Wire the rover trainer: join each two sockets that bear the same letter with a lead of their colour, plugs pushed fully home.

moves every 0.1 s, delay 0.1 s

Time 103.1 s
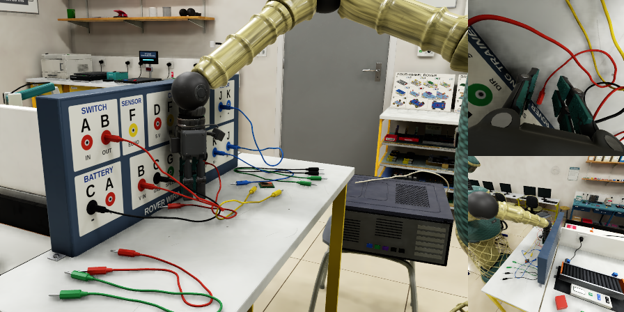C515 R479580496500600500527500404037e563463556

hold
hold
R498502499501500501482
R496504498503500501500
R495508497506500502500
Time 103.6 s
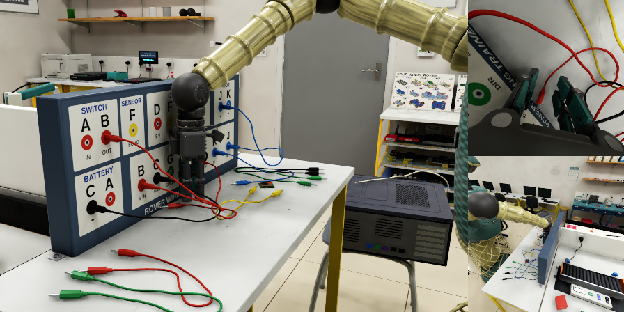C515 R478581496498600501527502404024e562462554

R494511497507500503500
R495512498505500503500
R497509498e494504494
R499506500e497505499
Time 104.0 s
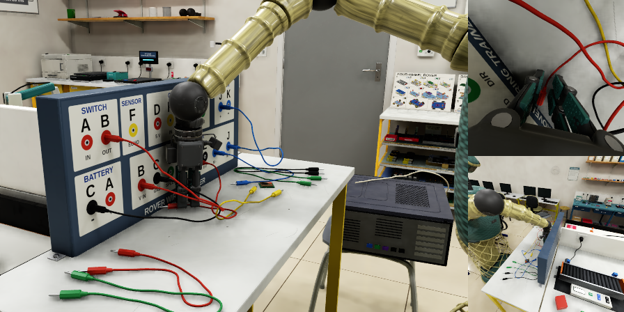C515 R476586495495599509527510404019e558462549

R499503500501500500500e498503500
R499503500501500500480e498502499
hold
hold
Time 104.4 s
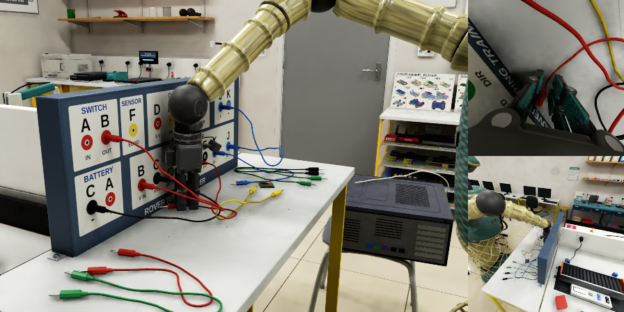C515 R476586495496599509527510404012e558462548

hold
R502501501499500500500
R506497502498500499500
R515487505498500498500
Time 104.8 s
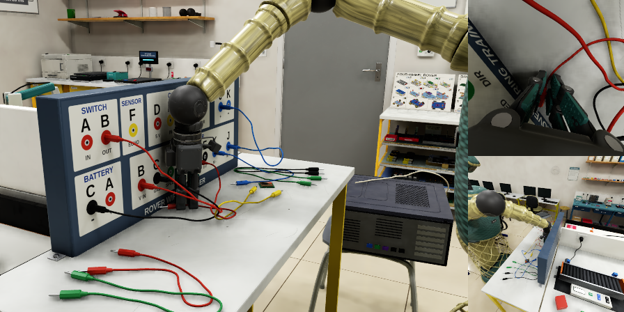C515 R476586495496600508527509404011e559462550

R523473507497500498500
R528461506497501499500e529476521
R529455506498502499500e532472519
R525452501499506499500e529469511
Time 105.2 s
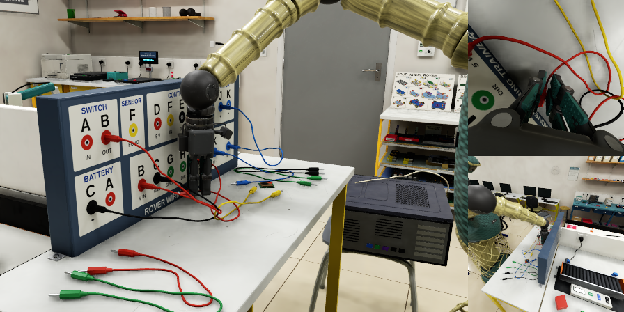C515 R486574498497600505526505404011e570452558

R517452494499512499500e522470501
R508457487499516499500e513474493
R500464483499518499500e506479488
R495470482499518499500e501482485
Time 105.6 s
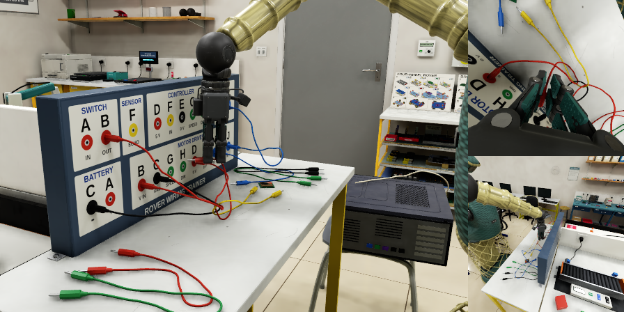C515 R492555495498600503508504400011e577440556

R493474482498518500500e499485484
R491475481498518500500e499485484
R491476481498519500500e498486483
R490477483499518500500e497487482
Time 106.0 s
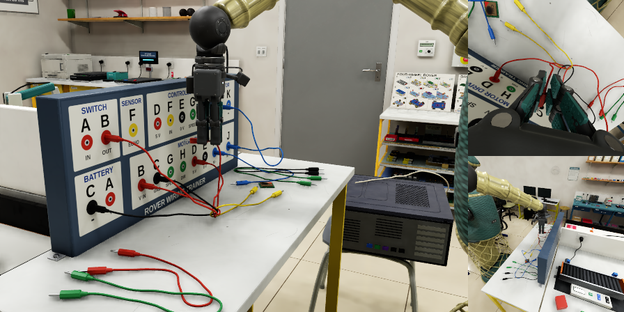C515 R489543487499600501480501402011e577433549

R488479485499517500500e497490483
R485485490499514500500
R483493497499509500500
R484500503
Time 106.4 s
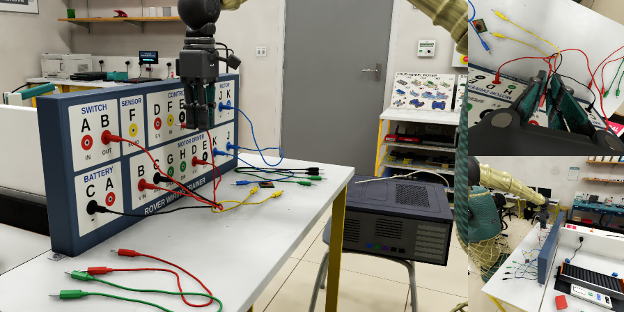C515 R483535482499600500458500409011e574431542

R486504506500501500500
R490503505
R493502503
R497501501
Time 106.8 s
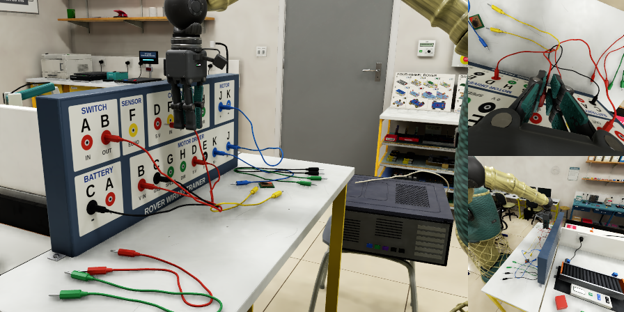C515 R478536484499600500456499410011e572433541

R499501501
hold
hold
hold
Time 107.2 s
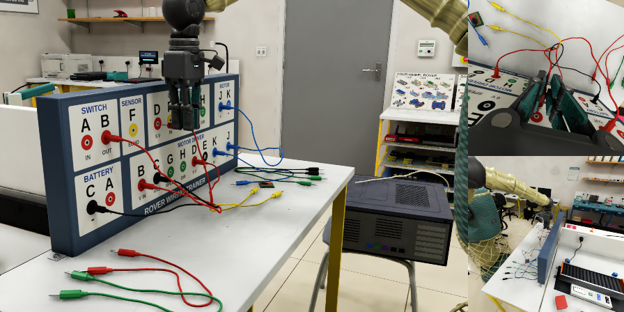C515 R477537484499600500456499410011e572433541

hold
R498499500
R496499501500501500500e498503502
R493500502500502500500e496505501
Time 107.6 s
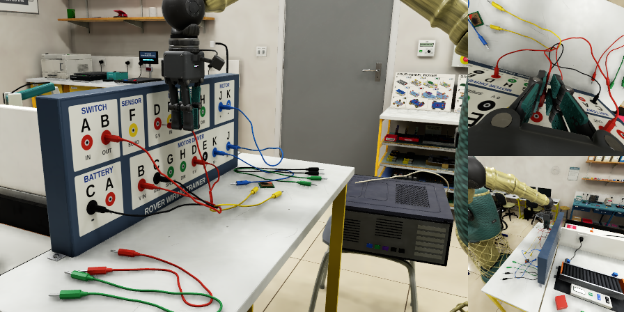C515 R477537484499600500456499410011e571434542

R491501504
R492500504
R493499503
hold
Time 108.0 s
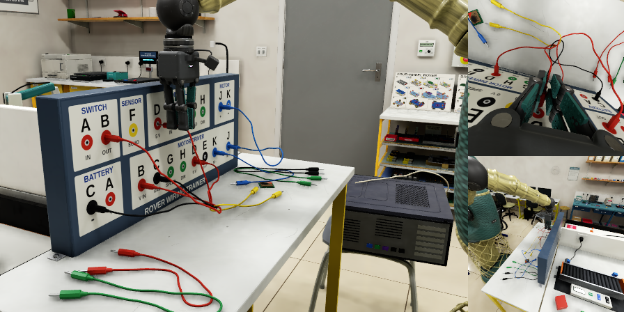C515 R474536485499600500455499411011e570436541

hold
hold
R495500503
R492500505
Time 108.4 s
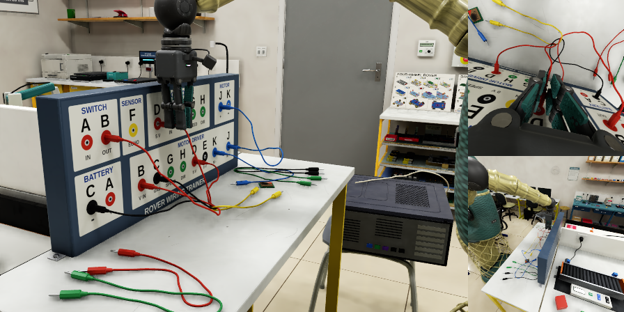C515 R473537486500600500455499411011e569436541

R488501507
R486501509
R484501511
R483501511e497506502
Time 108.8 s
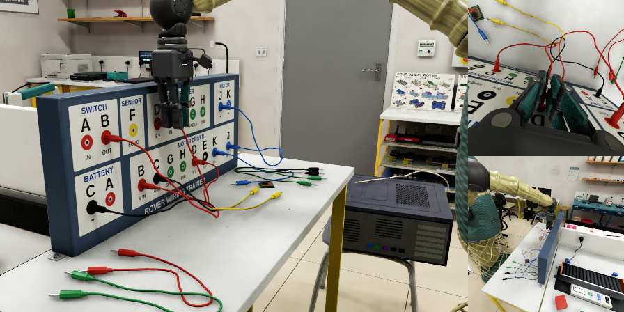C515 R470536487501600499455500411012e567438541

R484501510
R487501509
R491501506
R494500504
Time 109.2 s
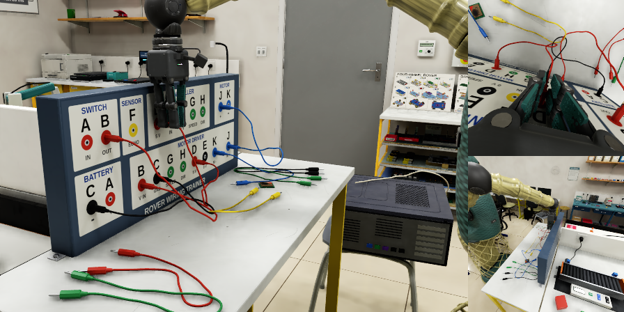C515 R469536488502600499455500411012e567440541

R499500501
R503500498501501503512
R504500498
hold
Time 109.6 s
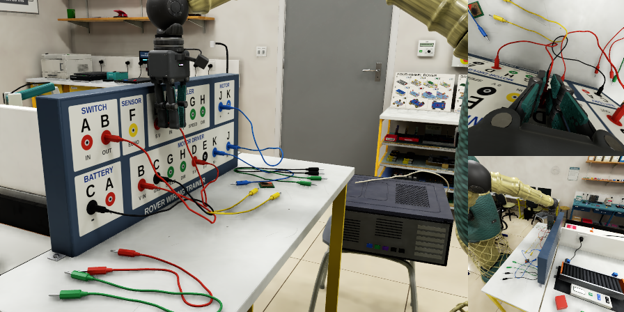C515 R470537488500600499455499411022e568437541

hold
hold
hold
hold
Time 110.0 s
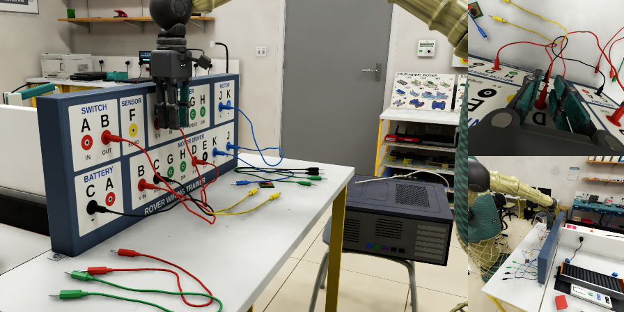C515 R470537487499600499455499411024e569437541

R503495498
R508490496
R519484490e513486502
R531482486500502500500e519480503
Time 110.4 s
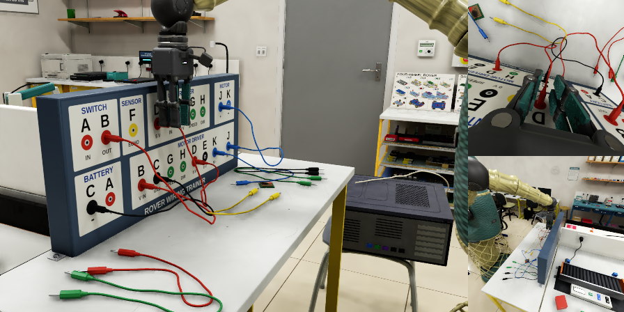C515 R473534486499600500455499411024e572433541

R540488487500507500500e523476502
R543498491500514500500e524476501
R538511500500524499500e521479499
R530520510500531499500e516483496
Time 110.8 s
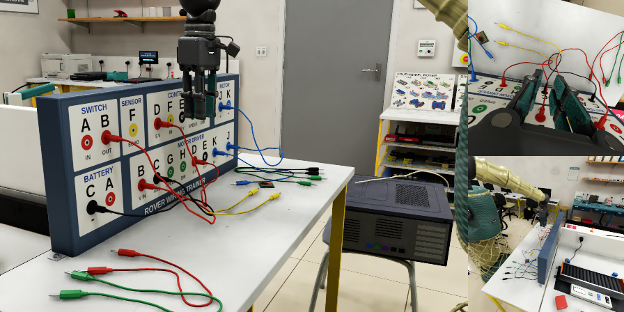C515 R490531481498600500442499419024e582423542

R524526518500536499500e513486495
R521527522500538499514e510487494
R519527524500538500500e508488492
R518528525500537500500e506489490
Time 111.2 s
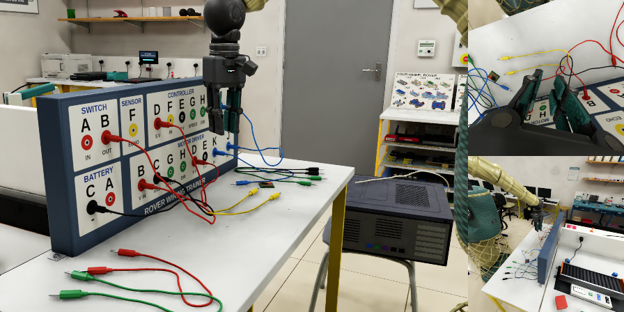C515 R500542489499600500408499461036e586417539

R517527526500537500500e504490488
R517527528500537500500e502491488
R516526527500534500500e499494488
R514525524500529499500e496497489
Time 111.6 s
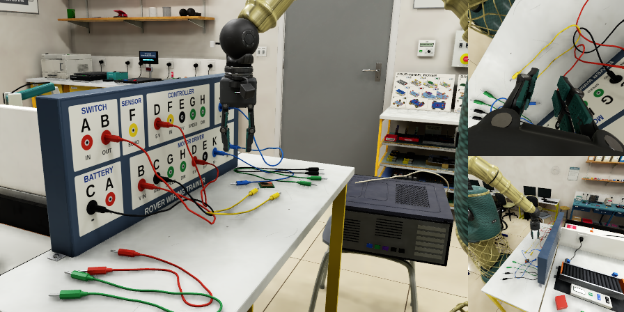C515 R508554501499600500401499516038e587414534

R510527519501522499500e491502490
R508531513501516500500e486507491
R505534507500509500500
R501534503500503500500
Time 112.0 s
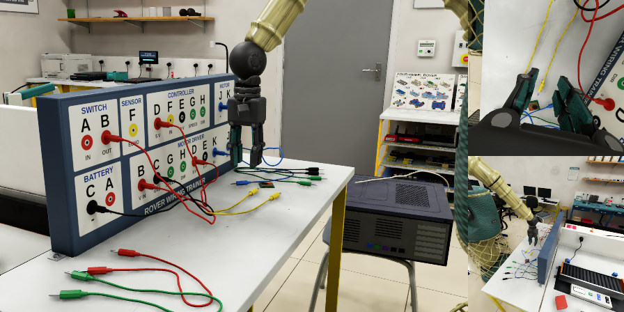C515 R512567509499600500411499545038e582417531

R500530500
R500524499e484512495
R500514499e490508498
R500507500e495504499
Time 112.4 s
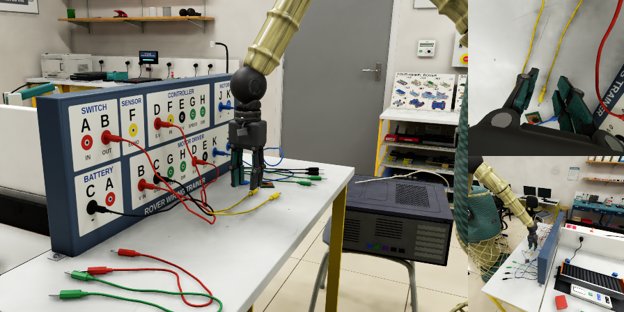C515 R512579509500600500411500546038e575422529

Re498501499
hold
R500500500
hold
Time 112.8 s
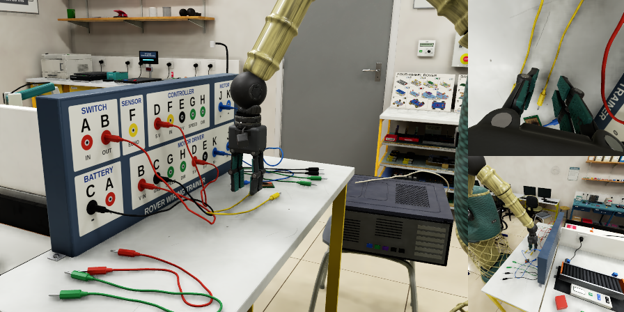C515 R512580509499600500411499546038e574422529

hold
hold
R501501502500501500483
R502504505
R503508508500501500500
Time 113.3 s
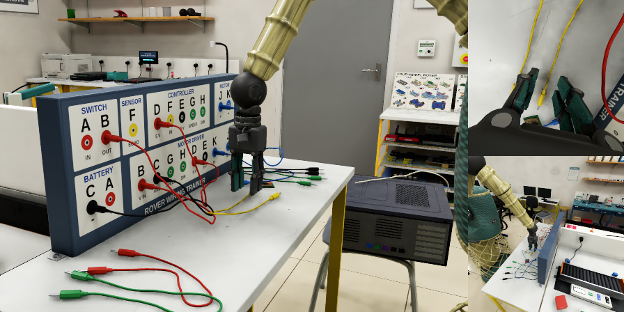C515 R512581510499600500412499547031e574423529

R504511509500501500500
R503511507
R502509504
R500506501
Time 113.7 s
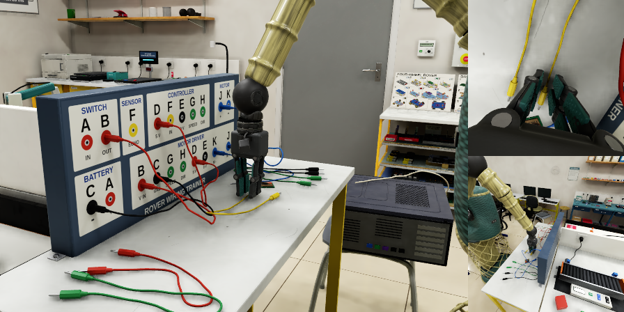C515 R513585513499600500412500548021e572425530

R500503499500501500479
R500501499e500501501
Re500501502
hold
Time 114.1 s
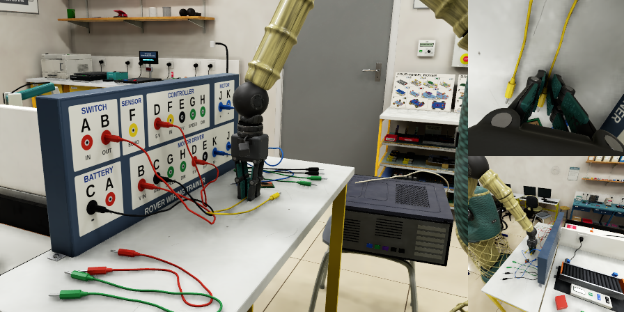C515 R513586513499600500412500548011e572426530

R500500500
R500496500
R500490500
R499479499500498500500e514488504
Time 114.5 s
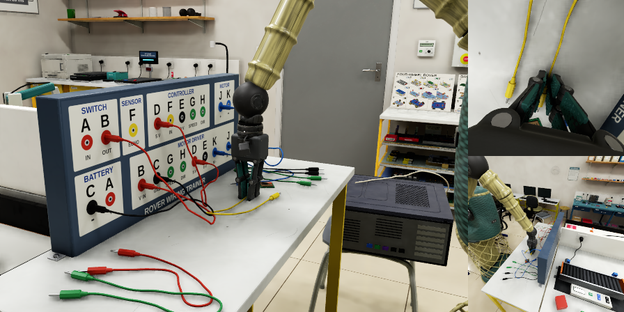C515 R513585513499600500412500548011e573425531

R498468497500496500500e520484507
R495461493500489500500e523484510
R492460487500481500500e522488513
R487463482500473500500e517495516
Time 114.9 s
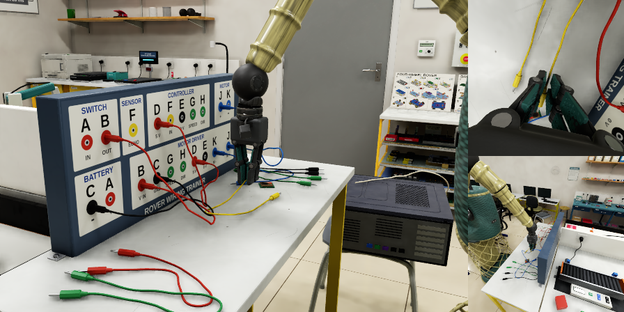C515 R512571511499600500407499537011e582418534

R484467480500467500500e511502518
R484469479500464500500e507506519
R484470480500463500500e505508518
R483471482500463500500e502510517
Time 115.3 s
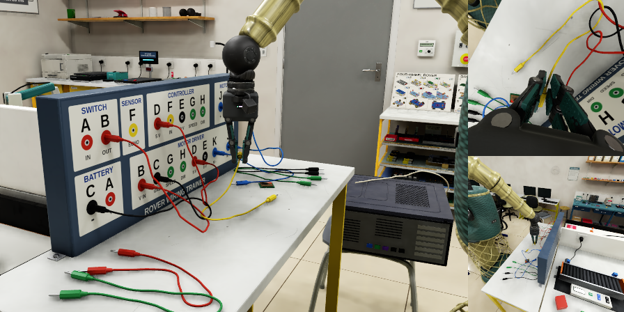C515 R505557502499600500401499488011e586419542

R483471483499463500500e500511516
R482471484499464500500e499512515
R482471486500464500500e497513512
R483474488500467500500e495512510
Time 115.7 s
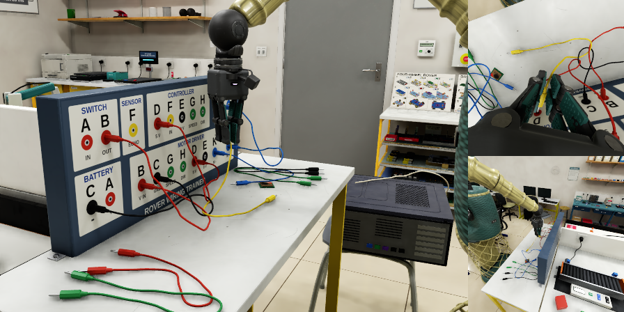C515 R498544495499600500422499437011e585424548

R483478491500471500500e494511507
R482485495500478500500
R483492499500486500500
R484499503500492500500
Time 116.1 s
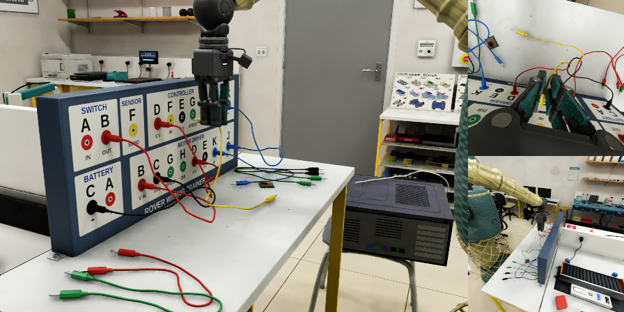C515 R490535492499600500452500412011e582429550

R485503505
R487504505
R490503504500500501500
R494502503e497506503
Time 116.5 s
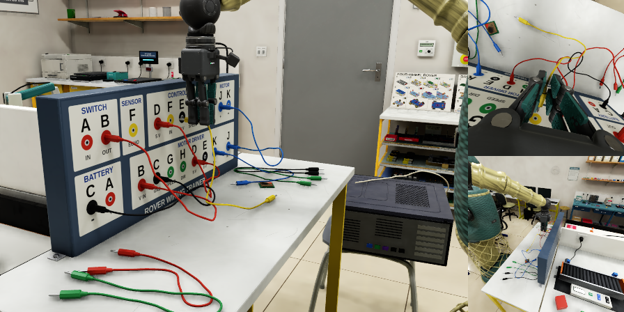C515 R484536494500600500456500410011e579431549

Re498504504
R499501501
hold
hold
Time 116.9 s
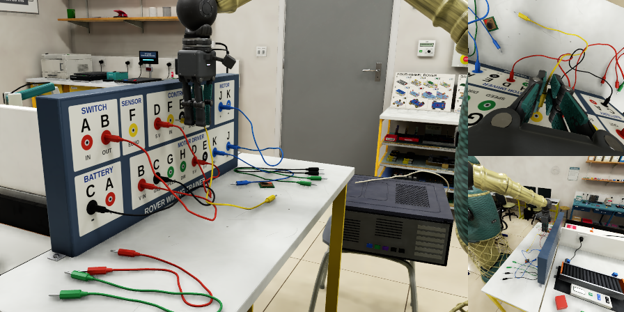C515 R483537495499600500456499410011e578433550

hold
R498500501
R496500501
R493500502500499499500
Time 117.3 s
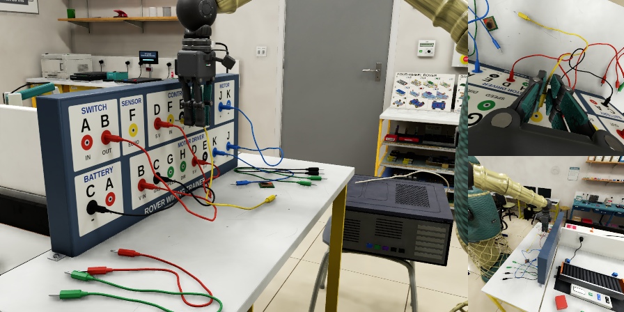C515 R482537495499600500456499410011e578433550

R491500504
R492501504
R494500503
hold
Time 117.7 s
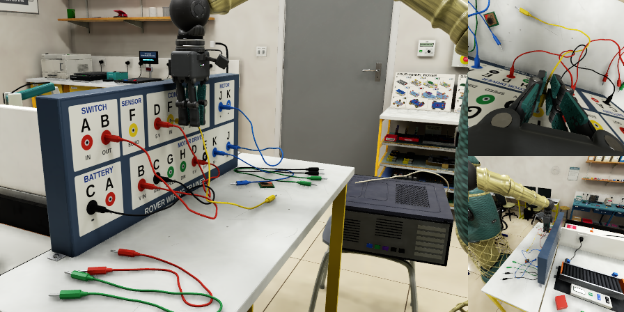C515 R479537497500600500457500410011e576435549

R499500500500500501500
R499500500
hold
hold
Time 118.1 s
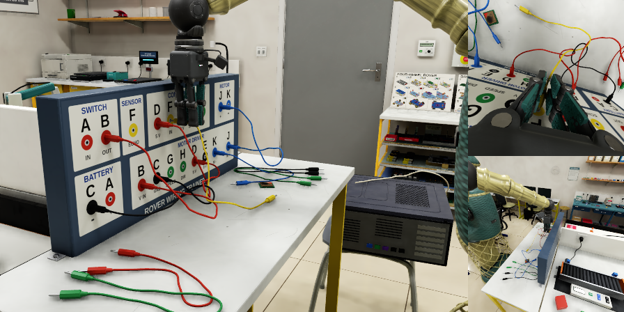C515 R479537497499600500457500410011e576434549

R496500502
R492500504
R488500507
R485500509
R485500509e495508501
